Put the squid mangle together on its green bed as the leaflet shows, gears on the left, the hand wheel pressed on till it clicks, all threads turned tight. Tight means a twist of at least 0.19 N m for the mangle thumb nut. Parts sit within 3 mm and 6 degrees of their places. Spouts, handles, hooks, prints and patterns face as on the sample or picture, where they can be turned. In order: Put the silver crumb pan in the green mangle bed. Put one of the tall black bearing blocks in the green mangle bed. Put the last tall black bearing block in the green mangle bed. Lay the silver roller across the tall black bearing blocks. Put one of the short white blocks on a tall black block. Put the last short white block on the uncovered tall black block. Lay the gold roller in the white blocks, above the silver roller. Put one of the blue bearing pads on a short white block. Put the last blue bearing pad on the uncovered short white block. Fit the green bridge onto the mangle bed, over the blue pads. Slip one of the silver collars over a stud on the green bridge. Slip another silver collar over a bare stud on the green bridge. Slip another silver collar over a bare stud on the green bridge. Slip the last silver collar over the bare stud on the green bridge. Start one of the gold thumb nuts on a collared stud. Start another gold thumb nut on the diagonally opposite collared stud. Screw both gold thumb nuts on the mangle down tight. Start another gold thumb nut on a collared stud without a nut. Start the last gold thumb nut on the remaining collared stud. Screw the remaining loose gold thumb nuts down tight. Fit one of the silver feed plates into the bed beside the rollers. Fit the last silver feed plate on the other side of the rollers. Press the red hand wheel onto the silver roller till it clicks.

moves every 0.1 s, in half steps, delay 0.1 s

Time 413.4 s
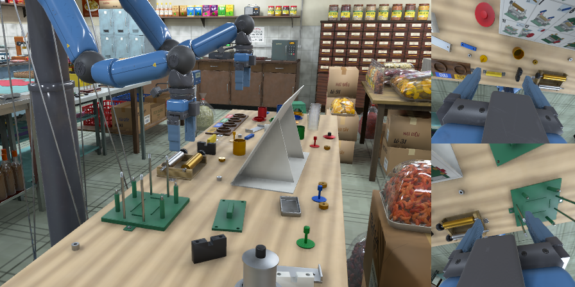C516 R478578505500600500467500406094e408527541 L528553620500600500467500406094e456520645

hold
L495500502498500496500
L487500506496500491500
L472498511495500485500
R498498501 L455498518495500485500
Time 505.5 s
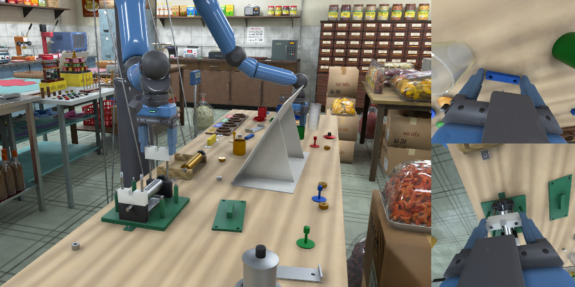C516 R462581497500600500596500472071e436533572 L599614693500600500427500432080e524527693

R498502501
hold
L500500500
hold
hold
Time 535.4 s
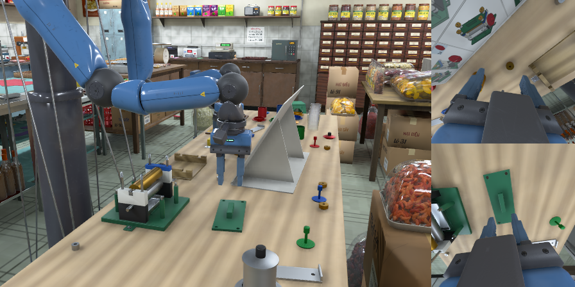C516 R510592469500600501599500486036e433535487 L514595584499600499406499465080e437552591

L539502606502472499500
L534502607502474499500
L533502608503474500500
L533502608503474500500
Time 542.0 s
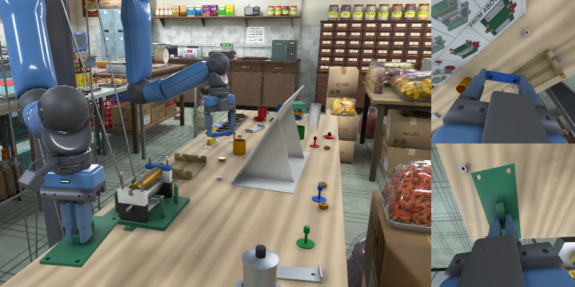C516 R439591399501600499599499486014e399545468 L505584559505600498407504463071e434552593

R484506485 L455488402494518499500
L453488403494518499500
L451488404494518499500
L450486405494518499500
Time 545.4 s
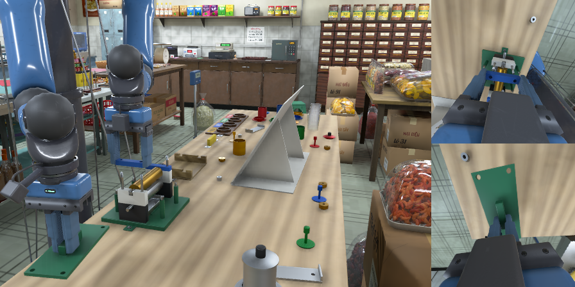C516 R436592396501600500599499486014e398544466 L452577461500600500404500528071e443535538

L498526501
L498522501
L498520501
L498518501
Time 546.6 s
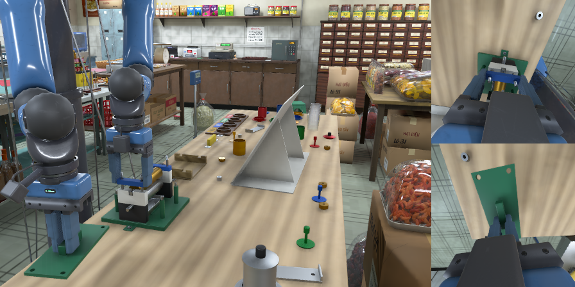C516 R436592396501600500599499486014e398544466 L452589461500600500404500529071e442536540

L501514502
L500504503
hold
hold
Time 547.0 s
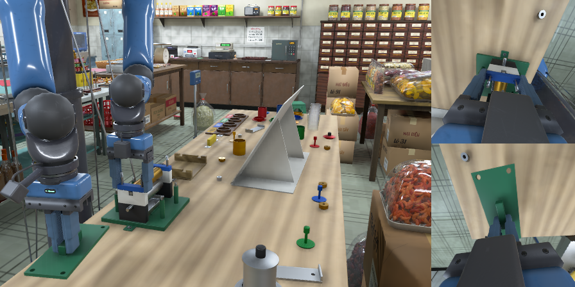C516 R436592396501600500599499486014e398544466 L452591461500600500404500529071e442537540

L500500500500500500512
hold
L500498500
hold
hold
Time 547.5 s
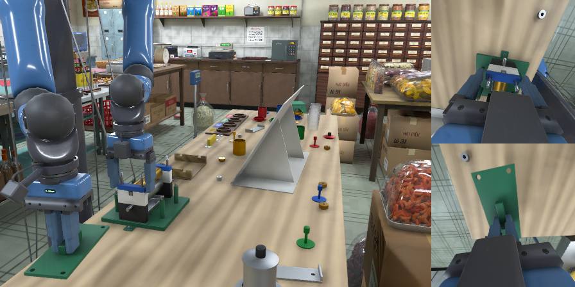C516 R436592396501600500599499486014e398544466 L452591461500600500404500529083e442536540

hold
L498480501
L501458504
L509440518502498499500
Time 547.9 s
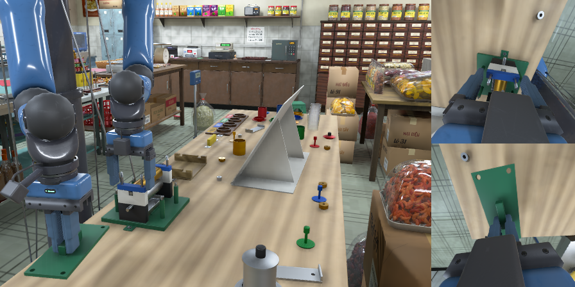C516 R436592396501600500599499486014e398544466 L452588461500600500404500529083e442536540

L520436537500496500500
L533456565497496500500
L546482585496494498500
L552496596493492498500
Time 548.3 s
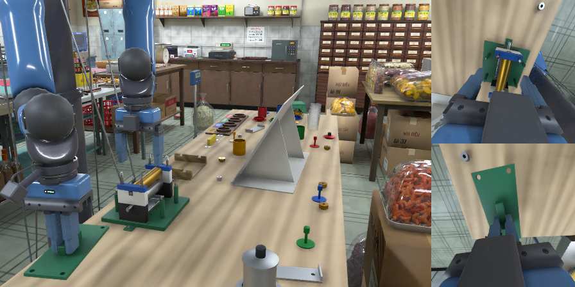C516 R436593396501600500599499486014e398544466 L457578471500600498403501526083e444540546

L552500596492492496500
L552502596492494496500
L550500595492494496500
L550502595493492498500
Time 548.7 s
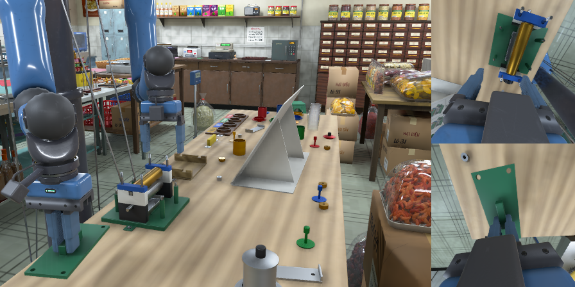C516 R436592396501600500599499486014e398544466 L468577492503600492402505521083e444548565

L550506595496492498500
L549510596499492498500
L549512596503492500500
L550514597504494502500
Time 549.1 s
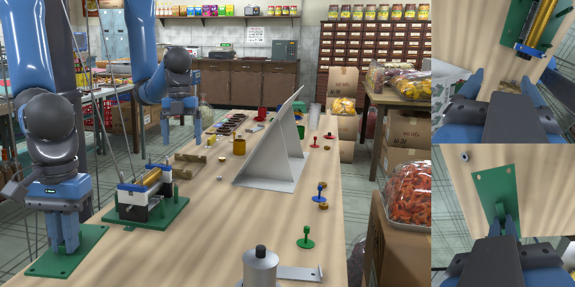C516 R436592396501600500599499486014e398544466 L479579512504599489401506515083e441552582

L552514596503494500500
L550514595504492499500
L549514596506492501500
L549514596504492502500
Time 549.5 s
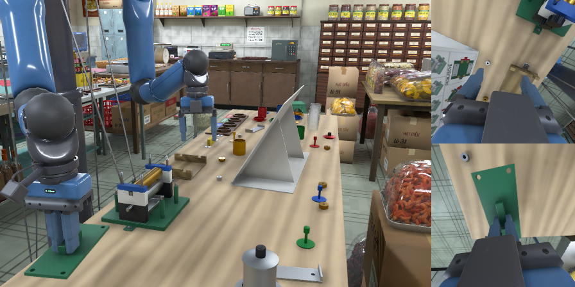C516 R436592396501600500599499486014e398544466 L490581533504600491401505509083e437552591

L550514597503492500500
L550514597504494499500
L552514596504494499500
L552514596504492502500
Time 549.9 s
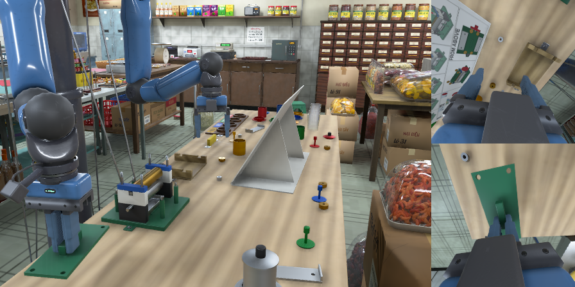C516 R436592396501600500599499486014e398544466 L501584554503600493400503504083e432552594

L550514597504492502500
L550514597506492501500
L552512596504492499500
L551512599504494499500
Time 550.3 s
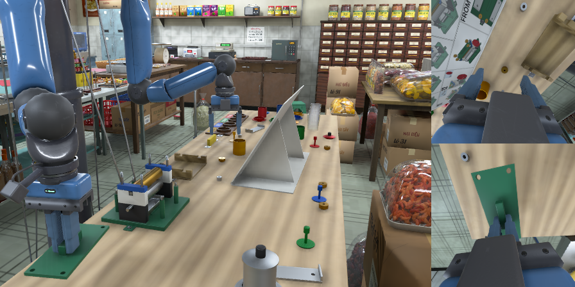C516 R436592396501600500599499486014e398544466 L511587575502600495400502498083e434552592

L551514599504494502500
L550514597504492502500
L552514596506492501500
L548512599506492501500
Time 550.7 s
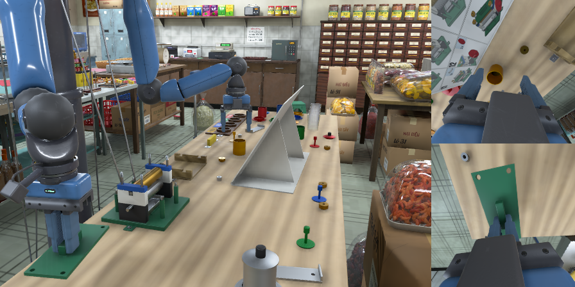C516 R436592396501600500599499486014e398544466 L522590596501600497400501493083e443552592

L543512602503492500500
L535514604503494500500
L527514607503494500500
L515512608503492500500
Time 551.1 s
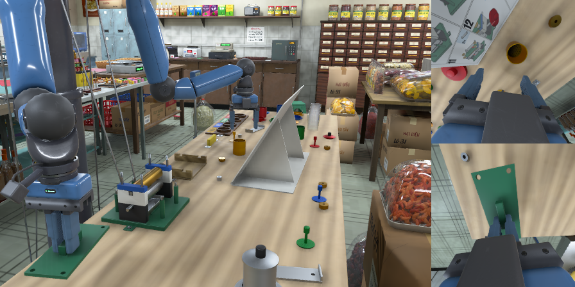C516 R436592396501600500599499486014e398544466 L529593615500600499401500489083e454551596

L507512610503492500500
L499512610502492499500
L495512608502492499500
L493512602500494500500
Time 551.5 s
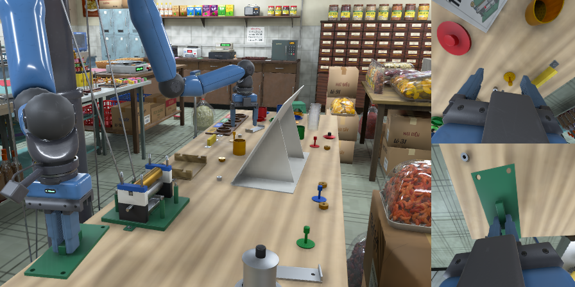C516 R436592396501600500599499486014e398544466 L531595639500600499401500483083e460548604

L496512595500494500500
L497514580
L498514561503496500500
L497512540
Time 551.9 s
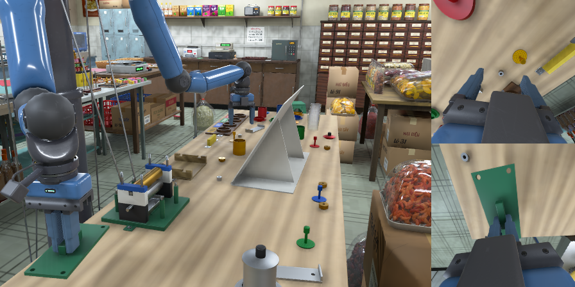C516 R436592396501600500599499486014e398544466 L530599660500600499402500479083e465545613

L497508522502498499500
L500504510
hold
hold
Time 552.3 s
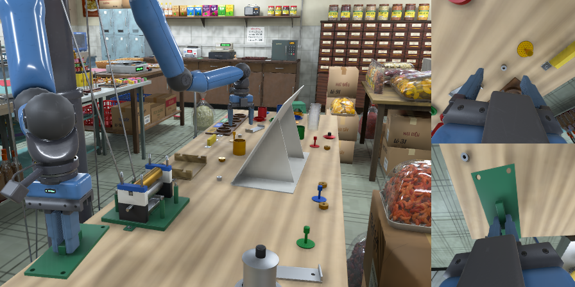C516 R436592396501600500599499486014e398544466 L530600665500600500403500477083e467544615

L498512501500500500460
L500528503500500500460
L499546506500500500460
L499556506
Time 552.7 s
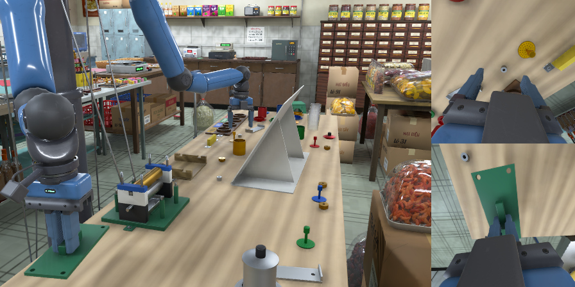C516 R436592396501600500599499486014e398544466 L530605665500600500403500477082e467544615

L500548503500500500460
L500532500500500500471
L500516500
hold
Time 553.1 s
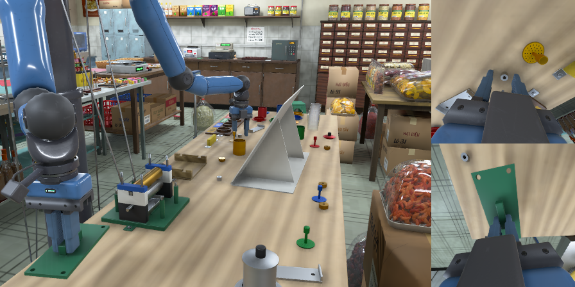C516 R436592396501600500599499486014e398544466 L530614666500600500403500477043e468543617

hold
hold
hold
hold
L500486500
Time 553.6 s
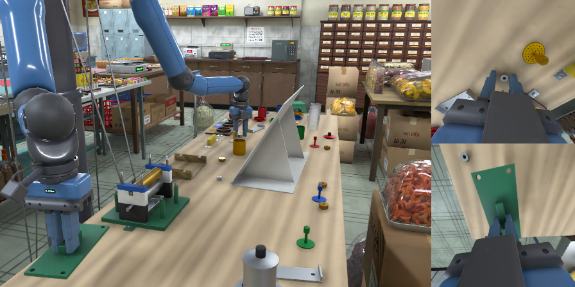C516 R436592396501600500599499486014e398544466 L530614666500600500403500477031e468543616

L500472500
L498466497
L497470492
L498496494
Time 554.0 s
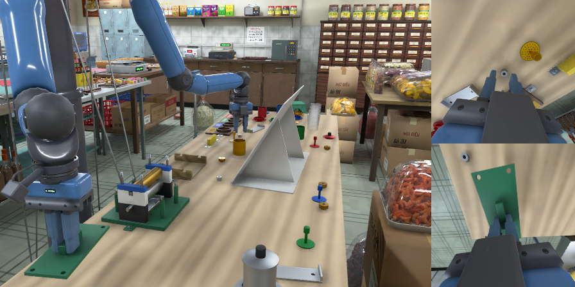C516 R436592396501600500599499486014e398544466 L530609665500600500403500477031e467544616

L500524500
L501534502
L501528502
L500516500
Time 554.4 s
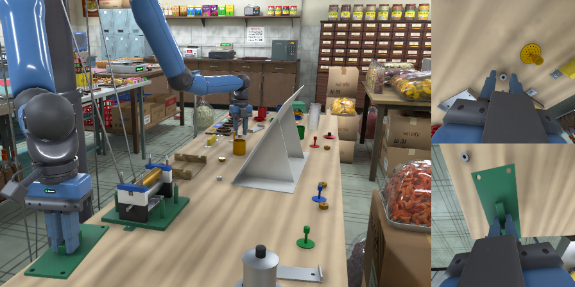C516 R436592396501600500599499486014e398544466 L530613665500600500403500477031e467544616

hold
hold
L497498500500500500469
hold
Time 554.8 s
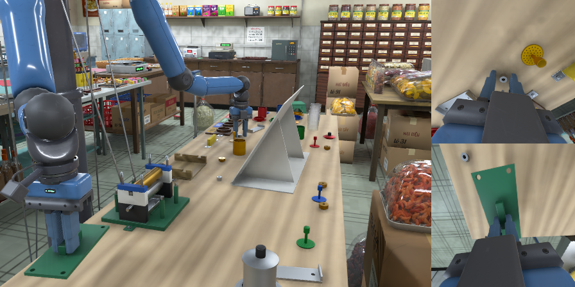C516 R436592396501600500599499486014e398544466 L530614665500600500403500477031e467543616

hold
L501500502
hold
hold
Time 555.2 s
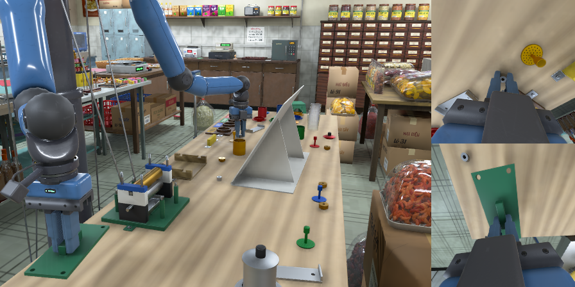C516 R436592396501600500599499486014e398544466 L529614665500600500403500477015e467544616

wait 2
R500494500 L500496500
R500480500e500482500 L500482500e499484498
R500464500e500464500 L500466500e499466498
R498452501e500456500 L498454501e500456500
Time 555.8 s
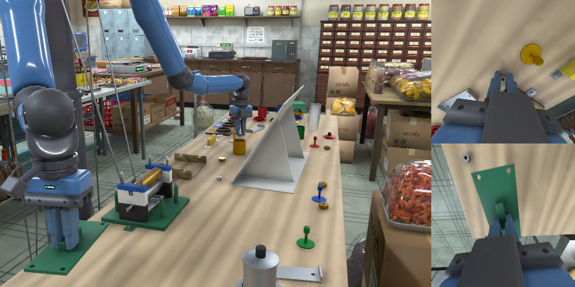C516 R437589396501600500599499486014e398543466 L530611664500600500403500477014e467542616

R498448501e502456499 L498450501e499458498
R498452501e502458499 L498452501e499460498
R500462500e500460500 L500464500e500460500
R500478500e500468500 L500480500e501466502
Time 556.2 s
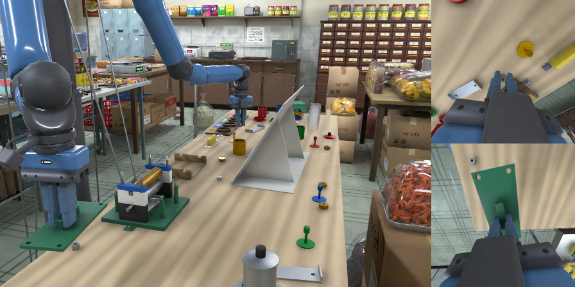C516 R436579396501600500599499486014e398533466 L529601665500600500403500477014e467533616

hold
hold
hold
hold
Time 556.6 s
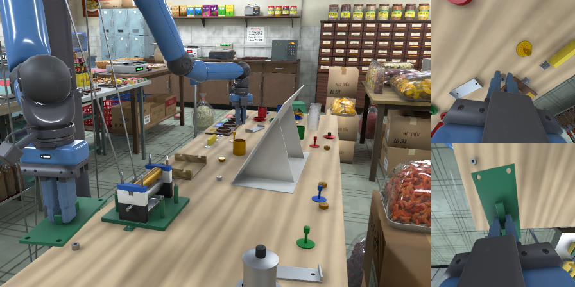C516 R436578396501600500599499486014e398529466 L529599665500600500403500477014e467529616

L500498500
L500490500
L500480500
L498476501
L498478501
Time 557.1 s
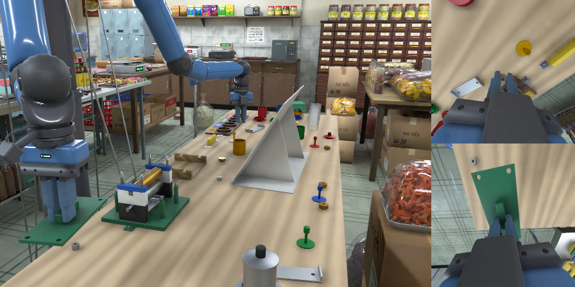C516 R436578396501600500599499486014e398529466 L530597664500600500403500477014e467529616

L500486500
hold
hold
hold
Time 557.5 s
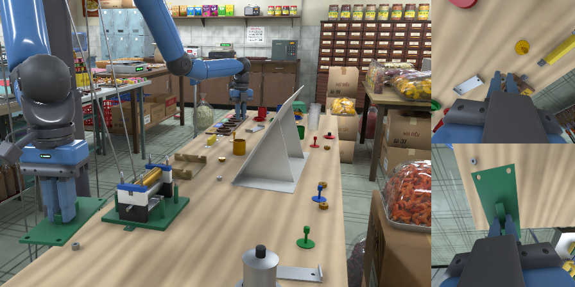C516 R436578396501600500599499486014e398529466 L529594664500600500403500477014e467529615

R499496518
R500494540500502500500
R498494568500504500500
R498492588500506500500
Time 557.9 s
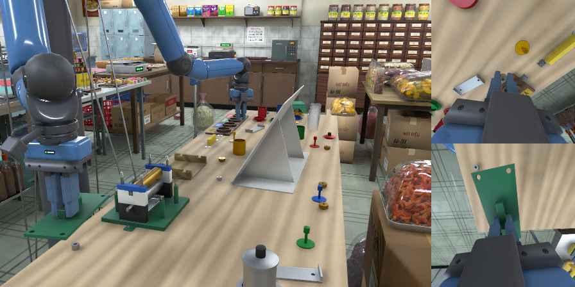C516 R436577402501600499599499485014e397531469 L530594664500600500403500477014e467529615

R498492601501506502500
R499490603501504502500
R498492601502504499500
R498494601502506499500
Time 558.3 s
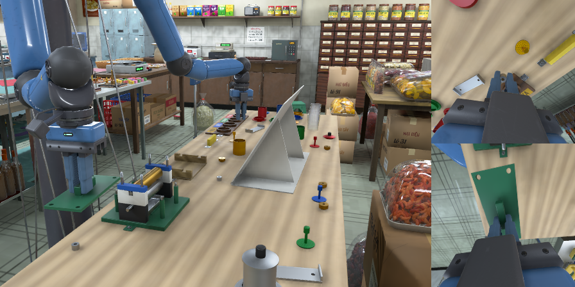C516 R436575423500600499598500481014e391536484 L530594665500600500403500477014e467529615

R499498603503506500500
R499498603503506500500
R499498603500506500500
R501500602500506500500
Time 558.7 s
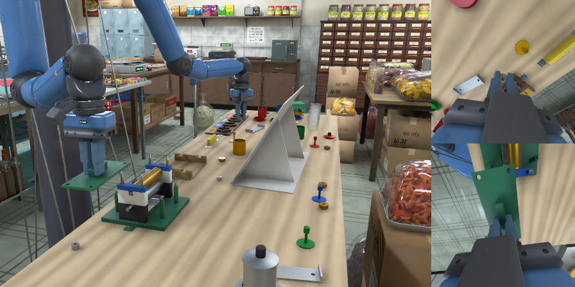C516 R436575446500600499597500477014e382538498 L530594664500600500403500477014e467529615

R500500594
R499502586503504500500
R498502571503504500500
R499502556502504499500
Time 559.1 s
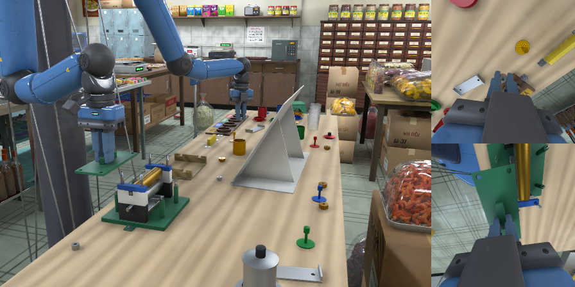C516 R435575466499600499596500473014e371537505 L530594665500600500403500477014e467529615

R500502537
R501502522
R500500510
hold
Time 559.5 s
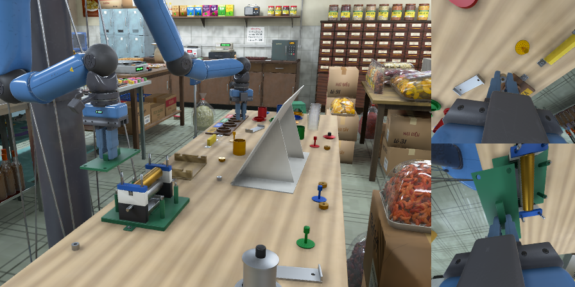C516 R435576473500600500596500472014e366536506 L530594664500600500403500477014e467529615

R500498500
hold
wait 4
R520500503
R544502505
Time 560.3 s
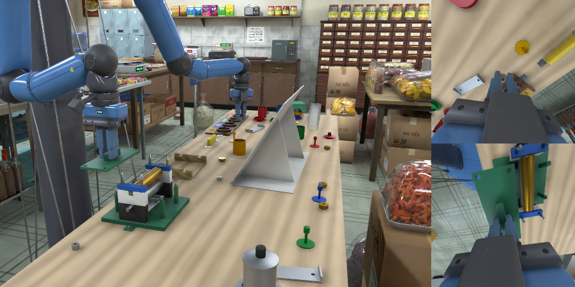C516 R436576473500600500596500472014e365536506 L530594664500600500403500477014e467529615

R568504507
R582506506502502499500 L500500500
R575504507
R552502506
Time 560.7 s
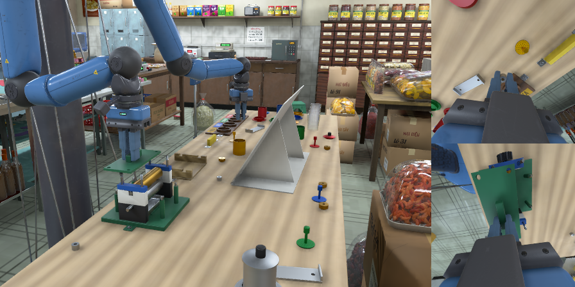C516 R451578474500600500596500471014e376538501 L529594665500600500403500477014e467529615

R525500504
hold
hold
hold
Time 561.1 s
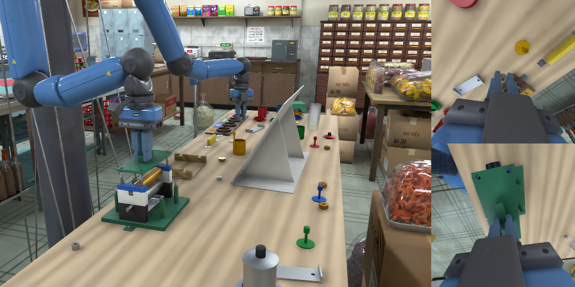C516 R456578475500600500596500471014e382538499 L530594665500600500403500477014e467529615

hold
hold
hold
hold
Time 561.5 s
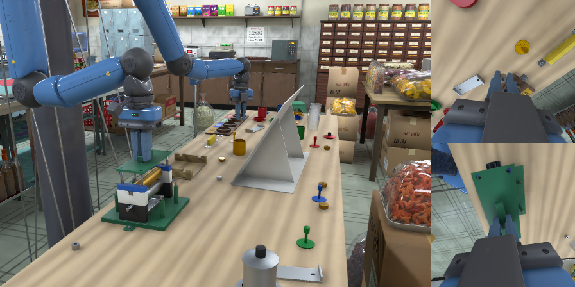C516 R456578475500600500596500471014e382538499 L529594665500600500403500477014e467529615

hold
hold
hold
hold
hold
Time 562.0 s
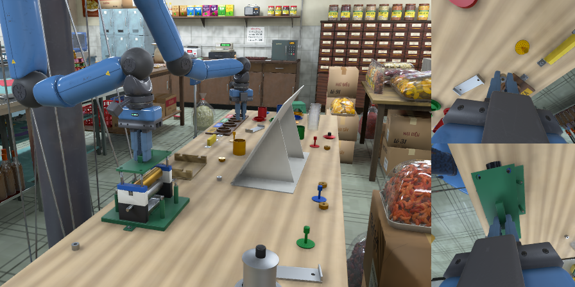C516 R456578475500600500596500471014e382538499 L529594665500600500403500477014e467529615

hold
R500504500
R500512500
R500516500
R500516500
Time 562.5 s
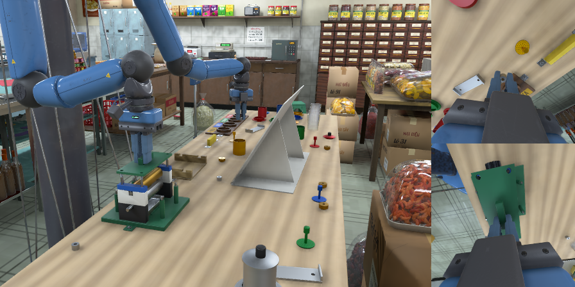C516 R456580475500600500596500471014e381538499 L529594665500600500403500477014e467529615

R500514500
R500510500
R500506500
hold
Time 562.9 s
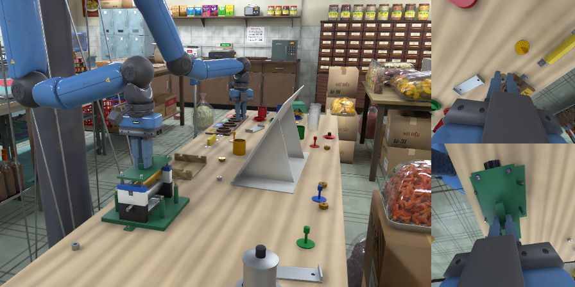C516 R456583475501600501596500471014e381538499 L529594664500600500403500477014e467529615

hold
hold
R500498500
R500496500
R500496500
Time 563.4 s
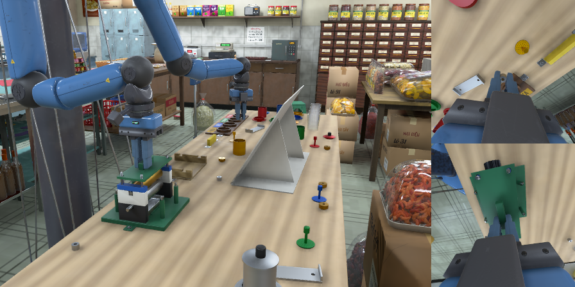C516 R456582475501600501596500471014e381538499 L529594665500600500403500477014e467529615

hold
R500502500
R500504500
hold
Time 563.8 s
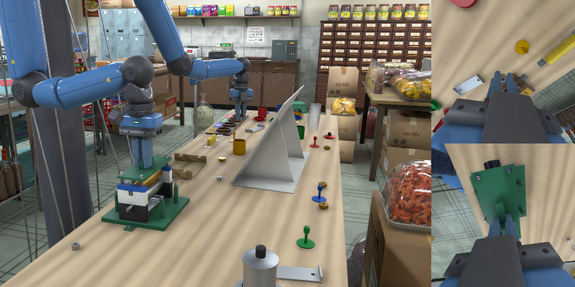C516 R456582475500600501596500471014e381538499 L529594665500600500403500477014e467529615

R500504500498500501500
hold
hold
R498498501
R498496501
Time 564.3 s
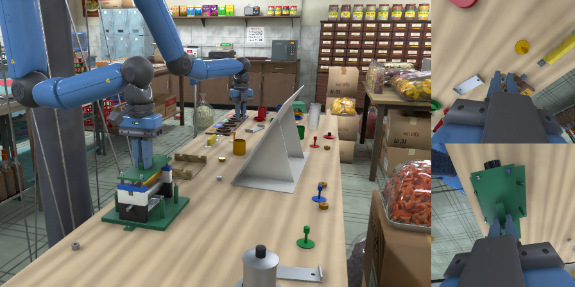C516 R456583475501600502596500471014e381538499 L529594665500600500403500477014e467529615

hold
hold
R500500500
R500502500
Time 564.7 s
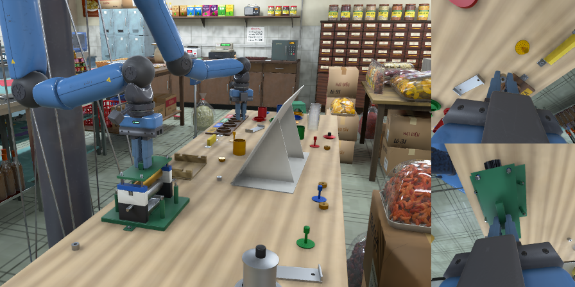C516 R456583475500600500596500471014e381538499 L529594665500600500403500477014e467529615

R500502500
hold
hold
hold
R498506501
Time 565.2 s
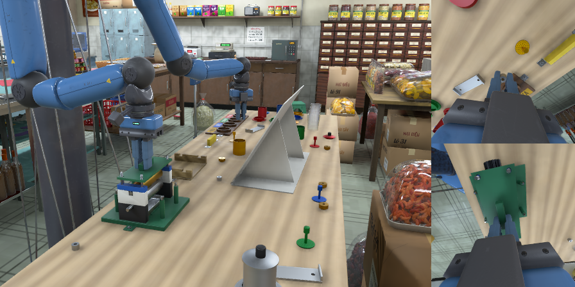C516 R456583475500600500596500471014e381538499 L529594665500600500403500477014e467529615

R498514501
R500516500
R500512500
R500506500
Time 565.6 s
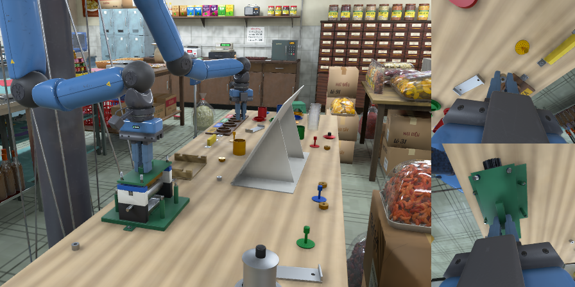C516 R456585475500600500596500471014e381538499 L529594665500600500403500477014e467529615

hold
hold
R498502501502500499512
R500500500
